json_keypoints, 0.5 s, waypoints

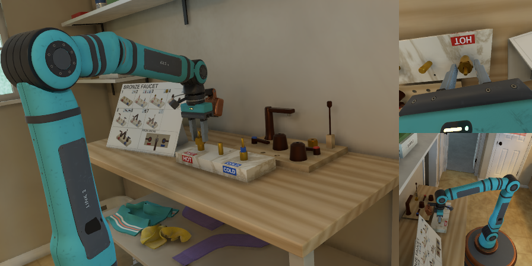R 539 208 85, 0 0 -100, -19 98 0, 39. Base. Camera -113 -763 382, 54 81 -23, 81 -58 -11
{"arm": {"points": [538.5, 207.7, 205.3, 544.3, 178.5, 85.3, 532.9, 236.9, 85.3]}, "base": [0.0, 0.0, 0.000]}

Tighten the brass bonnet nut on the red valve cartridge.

{"arm": {"points": [538.5, 208.0, 204.8, 567.9, 203.2, 84.9, 509.2, 212.2, 84.8]}, "base": [0.1, 0.0, 0.000]}
